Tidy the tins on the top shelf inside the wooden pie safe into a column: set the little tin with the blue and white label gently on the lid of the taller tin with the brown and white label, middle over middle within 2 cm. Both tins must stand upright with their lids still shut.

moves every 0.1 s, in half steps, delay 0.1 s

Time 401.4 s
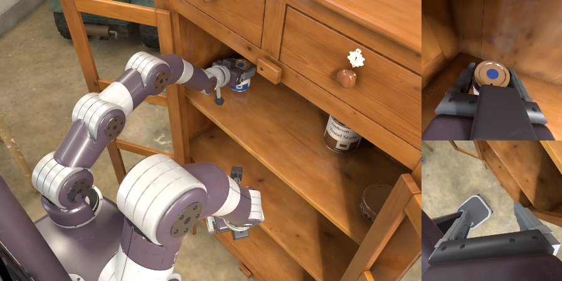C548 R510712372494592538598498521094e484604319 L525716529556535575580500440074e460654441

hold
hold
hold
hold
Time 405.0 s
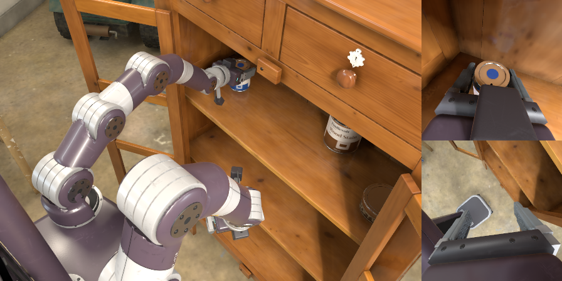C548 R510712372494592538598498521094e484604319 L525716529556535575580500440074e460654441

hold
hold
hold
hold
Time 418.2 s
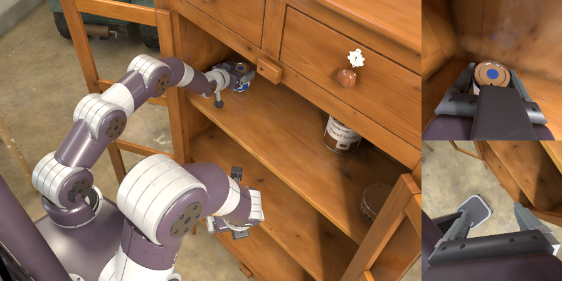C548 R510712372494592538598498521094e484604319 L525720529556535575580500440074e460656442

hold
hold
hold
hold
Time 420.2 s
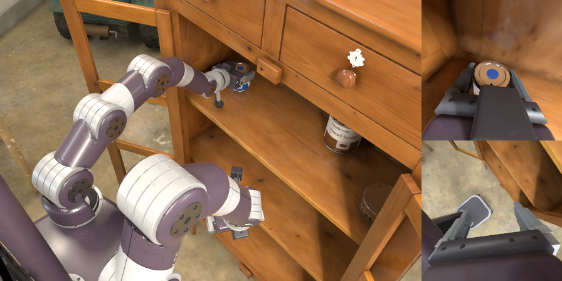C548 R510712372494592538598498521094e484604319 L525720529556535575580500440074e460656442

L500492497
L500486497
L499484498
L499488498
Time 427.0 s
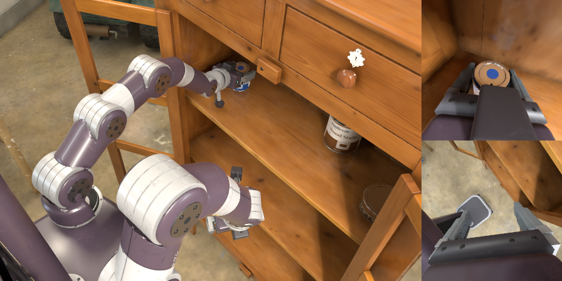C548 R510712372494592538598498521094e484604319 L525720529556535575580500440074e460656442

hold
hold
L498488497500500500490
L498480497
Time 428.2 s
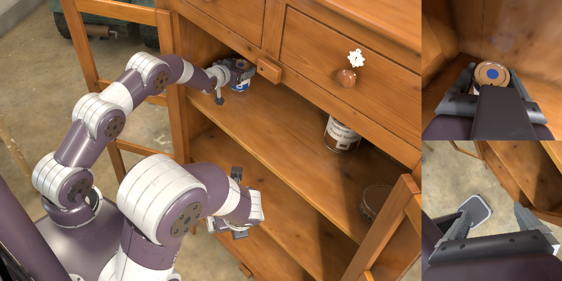C548 R510712372494592538598498521094e484604319 L525717529556535575580500440074e460654441

L499512498
L499510498
L498508497
L498506497
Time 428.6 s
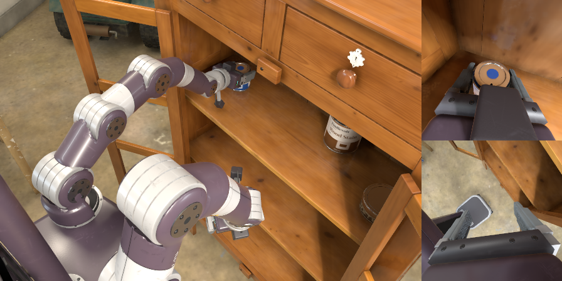C548 R510712372494592538598498521094e484604319 L525720529556535575580500440074e460657442

L499508496
L500510497
hold
hold
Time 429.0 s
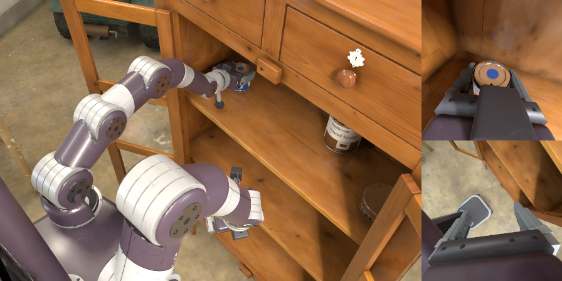C548 R510712372494592538598498521094e484604319 L525720529556534575580500440074e461657442

L499512498
hold
hold
hold
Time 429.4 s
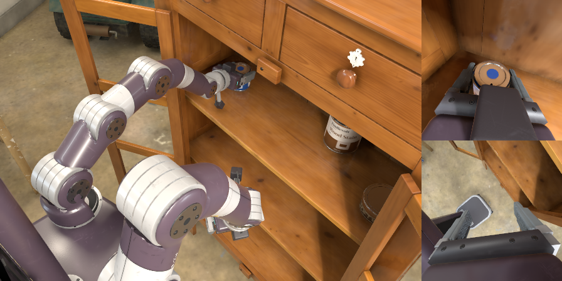C548 R510712372494592538598498521094e484604319 L525720529556534575580500440074e461658442

hold
hold
hold
hold
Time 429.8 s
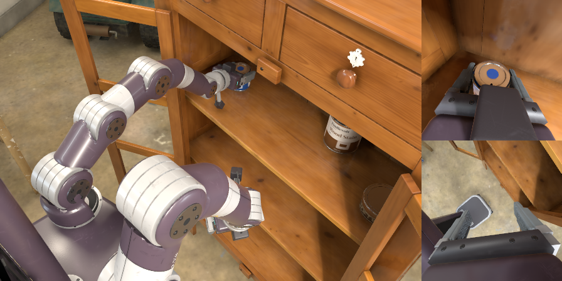C548 R510712372494592538598498521094e484604319 L525720529556534575580500440074e461658442

hold
hold
hold
hold
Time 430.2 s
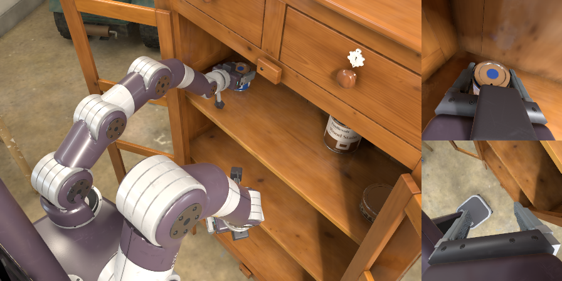C548 R510712372494592538598498521094e484604319 L525720529556534575580500440074e461658442

hold
hold
hold
hold
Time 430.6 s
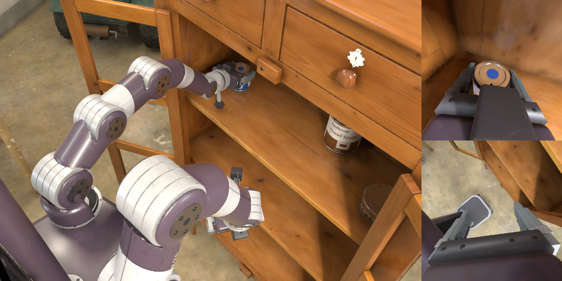C548 R510712372494592538598498521094e484604319 L525720529556534575580500440074e461658442

hold
hold
hold
hold
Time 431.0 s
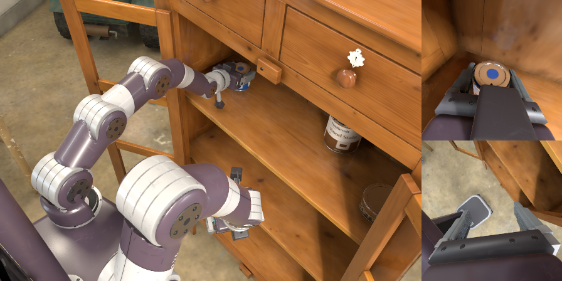C548 R510712372494592538598498521094e484604319 L525720529556534575580500440074e461658442

hold
hold
hold
hold
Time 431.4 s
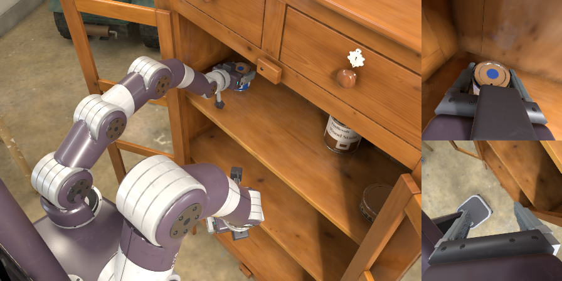C548 R510712372494592538598498521094e484604319 L525720529556534575580500440074e461658442

hold
hold
hold
hold
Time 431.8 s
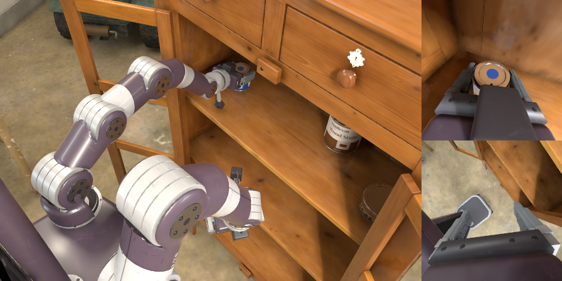C548 R510712372494592538598498521094e484604319 L525720529556534575580500440074e461658442

hold
hold
hold
hold
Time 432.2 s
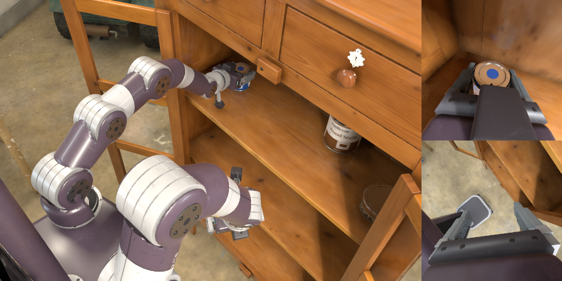C548 R510712372494592538598498521094e484604319 L525720529556534575580500440074e461658442

hold
hold
hold
hold
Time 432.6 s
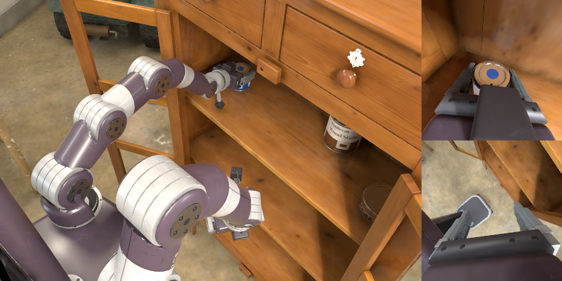C548 R510712372494592538598498521094e484604319 L525720529556534575580500440074e461658442

hold
hold
hold
hold
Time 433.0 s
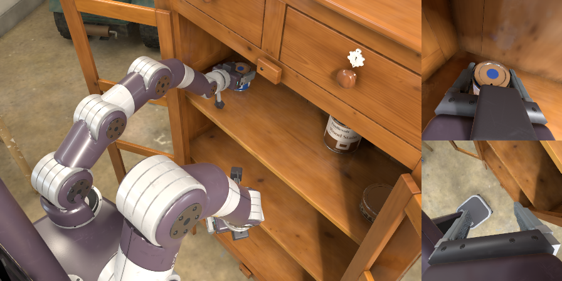C548 R510712372494592538598498521094e484604319 L525720529556534575580500440074e461658442

hold
hold
hold
hold
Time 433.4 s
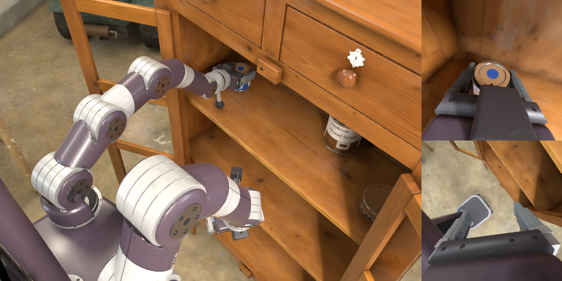C548 R510712372494592538598498521094e484604319 L525720529556534575580500440074e461658442

hold
hold
hold
hold
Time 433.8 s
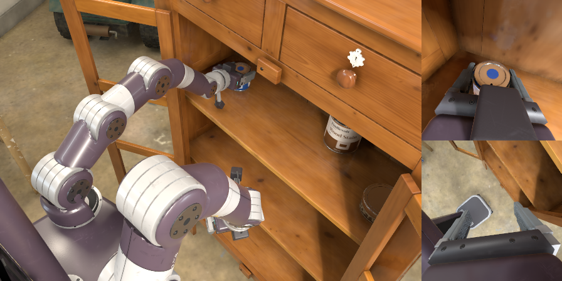C548 R510712372494592538598498521094e484604319 L525720529556534575580500440074e461658442

hold
hold
hold
hold
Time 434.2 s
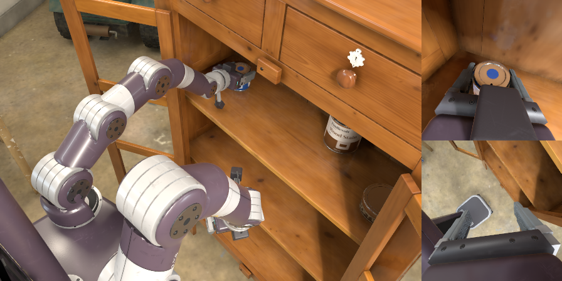C548 R510712372494592538598498521094e484604319 L525720529556534575580500440074e461658442

hold
hold
hold
hold
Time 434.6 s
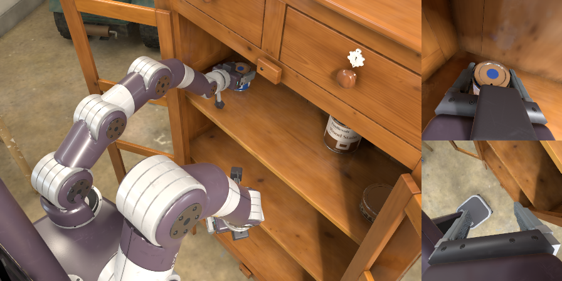C548 R510712372494592538598498521094e484604319 L525720529556534575580500440074e461658442

hold
hold
hold
hold
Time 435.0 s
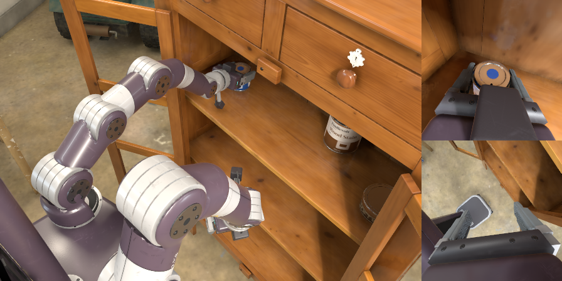C548 R510712372494592538598498521094e484604319 L525720529556534575580500440074e461658442

hold
hold
hold
L498506497
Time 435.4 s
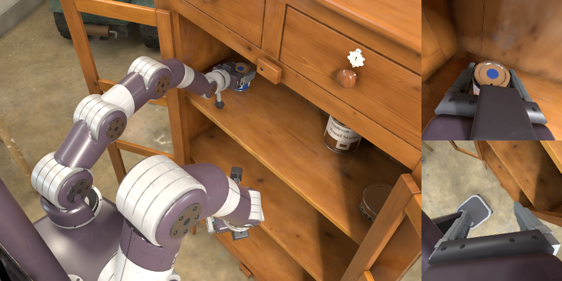C548 R510712372494592538598498521094e484604319 L525720529556534575580500440074e461658442

L498502497
hold
L498502497500500500515
hold
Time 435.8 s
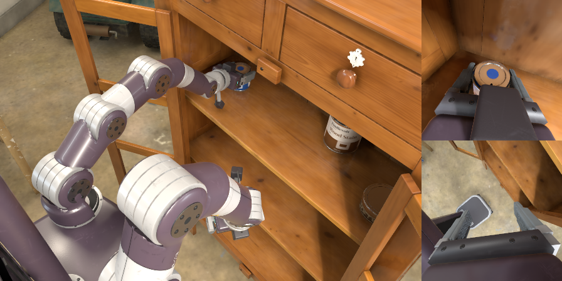C548 R510712372494592538598498521094e484604319 L525720529556535575580500440074e460657442

hold
L500496497
L500498497498500501500
L499502498497500502500
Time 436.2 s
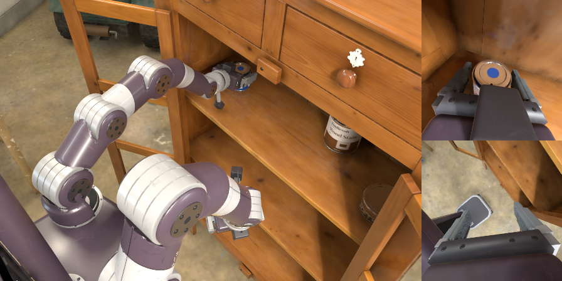C548 R510712372494592538598498521094e484604319 L525721529556535575580500440089e461657442

L498506497494500505500
L498508497494500505500
L499506496495500504500
L499504496
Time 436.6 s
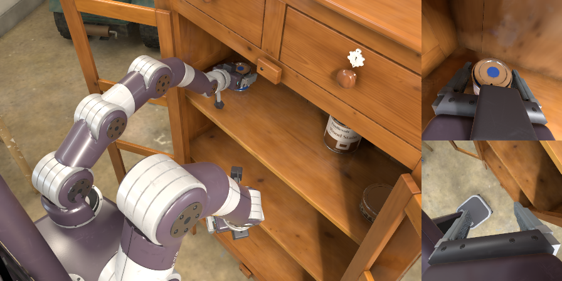C548 R510712372494592538598498521094e484604319 L525722529555539574580500440089e461657442

L499500498
L499500498
L499498498500500500460
L498498497500500500460
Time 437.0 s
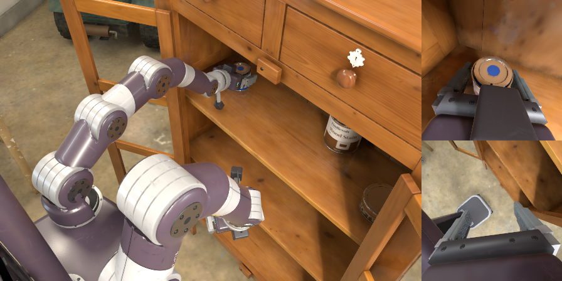C548 R510712372494592538598498521094e484604319 L525723529555540573580500440089e461657442

L498498497500500500460
hold
hold
hold
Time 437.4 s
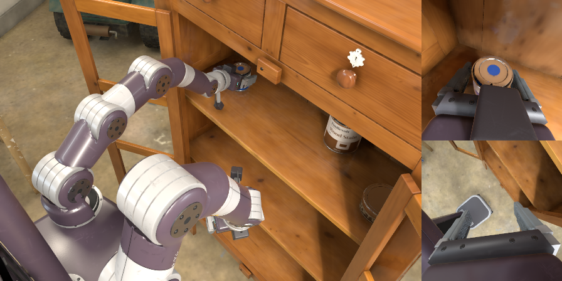C548 R510712372494592538598498521094e484604319 L525723529555540573580500440089e461657442

L499496498500500500460
L499496498500500500490
L499496498500500500490
L499496498500500500490
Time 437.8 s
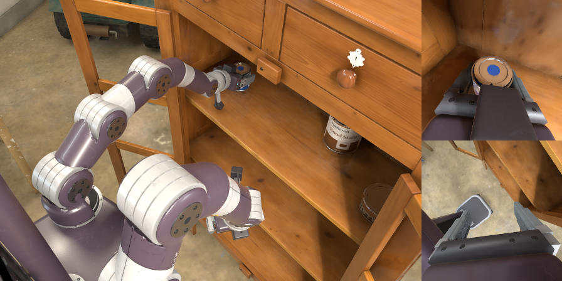C548 R510712372494592538598498521094e484604319 L525723529555541573580500440075e461657442

hold
hold
hold
hold
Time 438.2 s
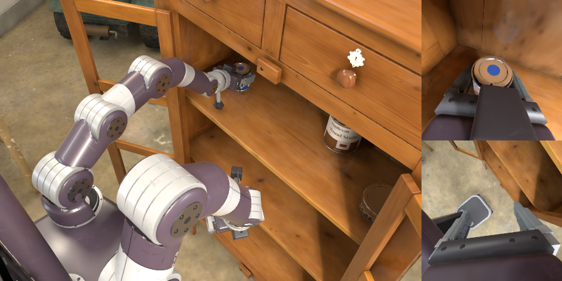C548 R510712372494592538598498521094e484604319 L525723529555541573580500440075e461657442

hold
hold
hold
hold
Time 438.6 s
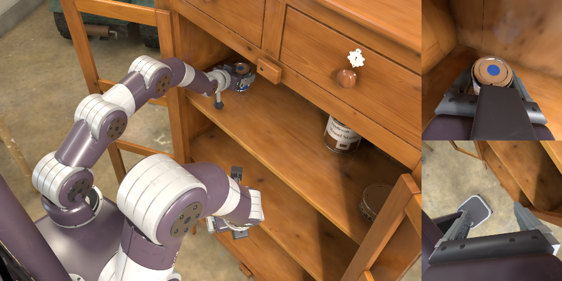C548 R510712372494592538598498521094e484604319 L525723529555541573580500440075e461657442

hold
hold
hold
hold
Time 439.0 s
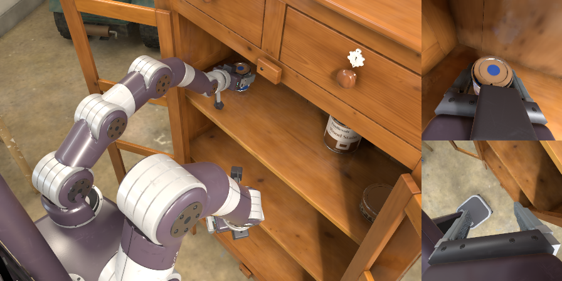C548 R510712372494592538598498521094e484604319 L525723529555541573580500440075e461657442

hold
hold
hold
hold
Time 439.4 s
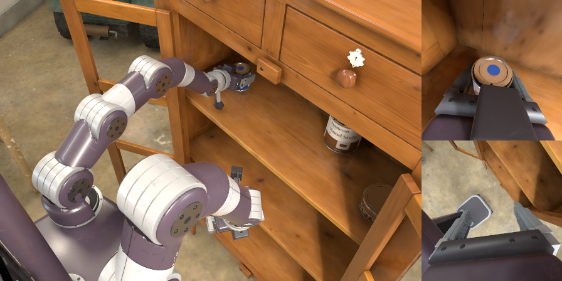C548 R510712372494592538598498521094e484604319 L525723529555541573580500440075e461657442

hold
hold
hold
hold
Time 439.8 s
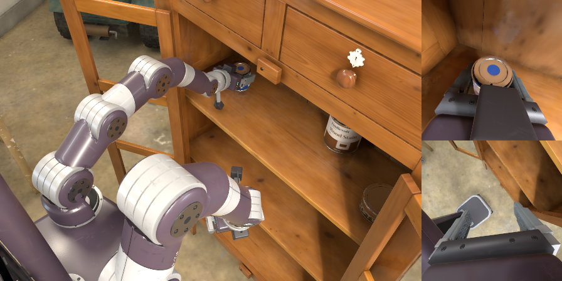C548 R510712372494592538598498521094e484604319 L525723529555541573580500440075e461657442

hold
hold
hold
hold
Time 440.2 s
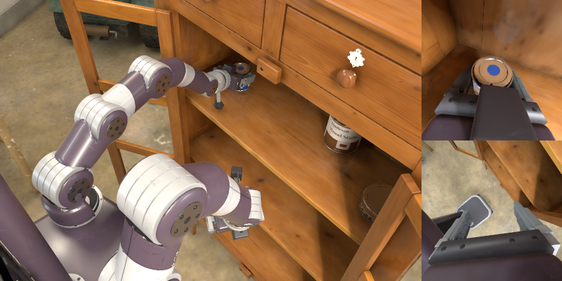C548 R510712372494592538598498521094e484604319 L525723529555541573580500440075e461657442

hold
hold
hold
hold
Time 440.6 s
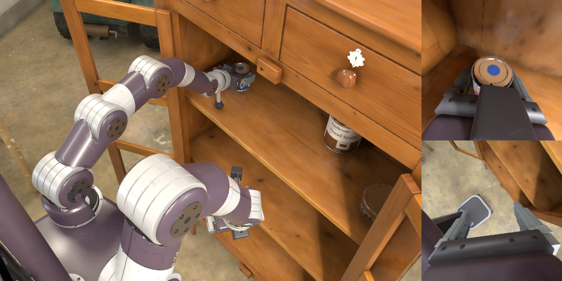C548 R510712372494592538598498521094e484604319 L525723529555541573580500440075e461657442

hold
hold
hold
hold
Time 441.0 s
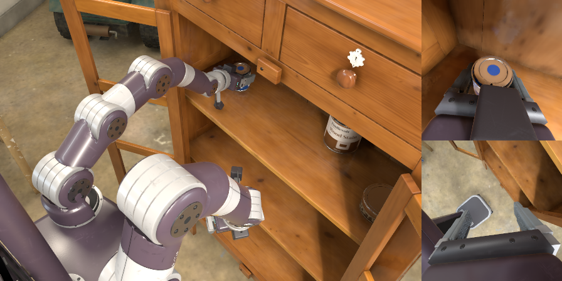C548 R510712372494592538598498521094e484604319 L525723529555541573580500440075e461657442

hold
hold
hold
hold
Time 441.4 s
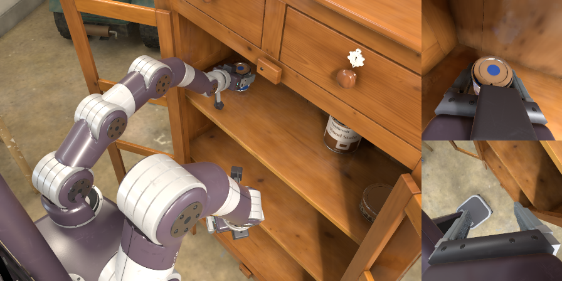C548 R510712372494592538598498521094e484604319 L525723529555541573580500440075e461657442

hold
hold
hold
hold
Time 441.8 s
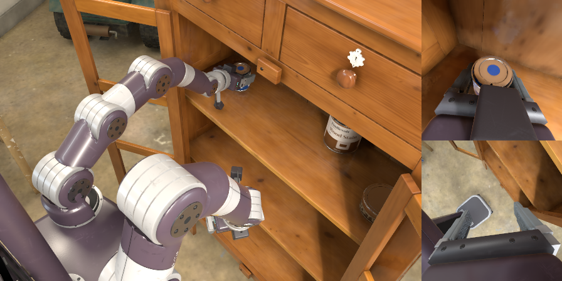C548 R510712372494592538598498521094e484604319 L525723529555541573580500440075e461657442

hold
hold
hold
hold
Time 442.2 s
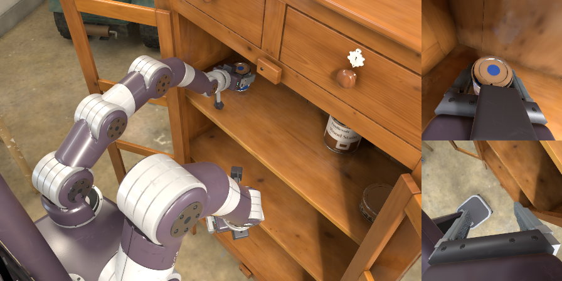C548 R510712372494592538598498521094e484604319 L525723529555541573580500440075e461657442

hold
hold
hold
hold
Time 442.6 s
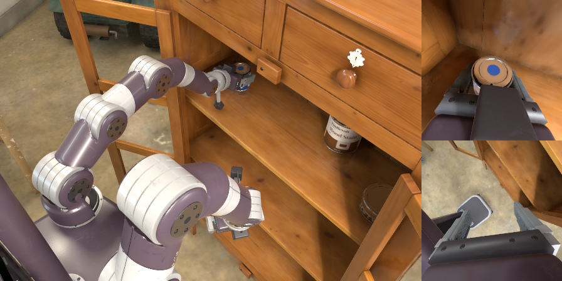C548 R510712372494592538598498521094e484604319 L525723529555541573580500440075e461657442

hold
hold
hold
hold
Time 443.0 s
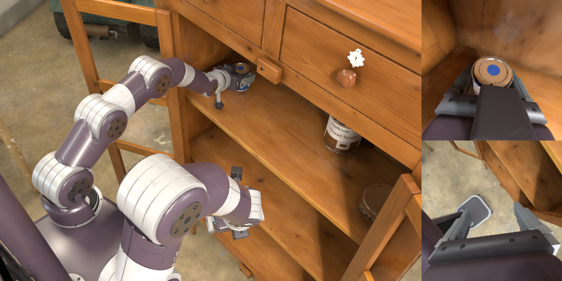C548 R510712372494592538598498521094e484604319 L525723529555541573580500440075e461657442

hold
hold
hold
hold
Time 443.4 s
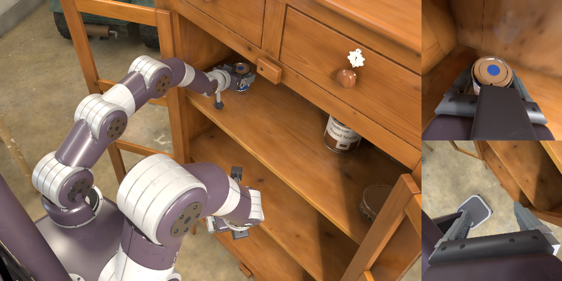C548 R510712372494592538598498521094e484604319 L525723529555541573580500440075e461657442

hold
hold
hold
hold
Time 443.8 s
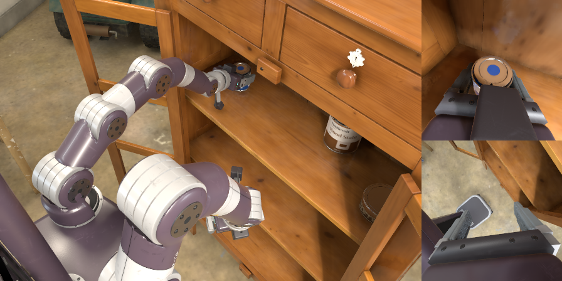C548 R510712372494592538598498521094e484604319 L525723529555541573580500440075e461657442

hold
hold
hold
hold
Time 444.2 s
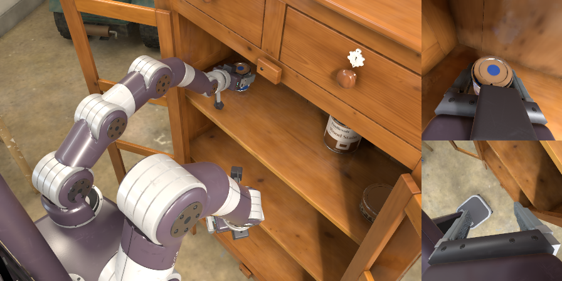C548 R510712372494592538598498521094e484604319 L525723529555541573580500440075e461657442

hold
hold
hold
hold
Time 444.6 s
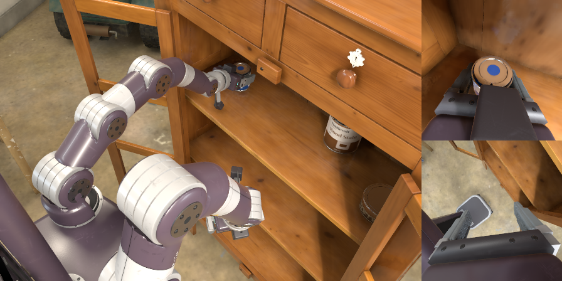C548 R510712372494592538598498521094e484604319 L525723529555541573580500440075e461657442

hold
hold
hold
hold
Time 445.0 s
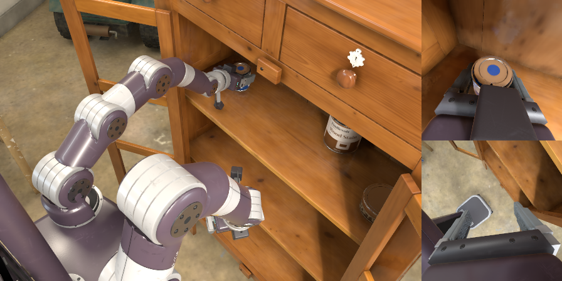C548 R510712372494592538598498521094e484604319 L525723529555541573580500440075e461657442

hold
hold
hold
hold
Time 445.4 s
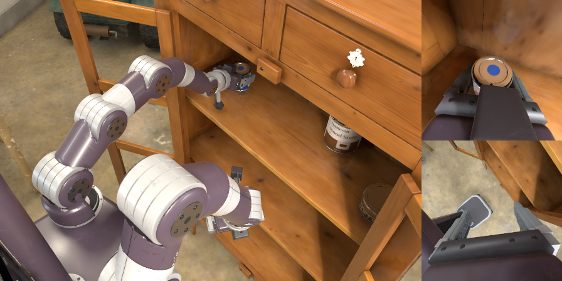C548 R510712372494592538598498521094e484604319 L525723529555541573580500440075e461657442

L500492497
L500486497
L500480497
L498480497
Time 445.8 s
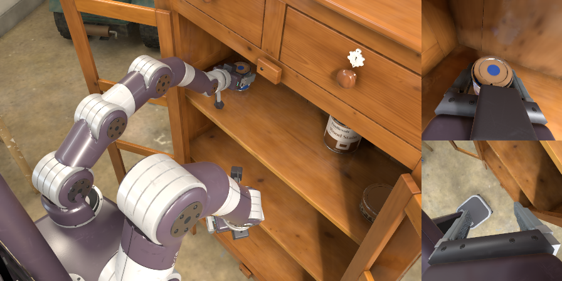C548 R510712372494592538598498521094e484604319 L525723529555541573580500440075e461657442

L498484497
hold
hold
hold
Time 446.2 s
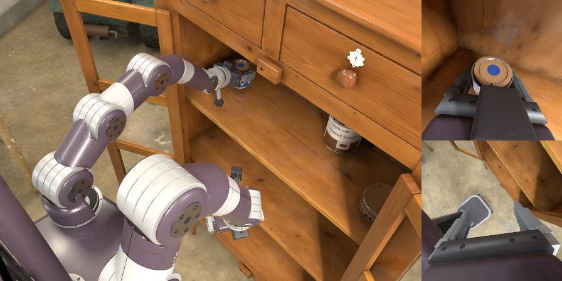C548 R510712372494592538598498521094e484604319 L525720529555541573580500440075e460655442

hold
hold
hold
hold
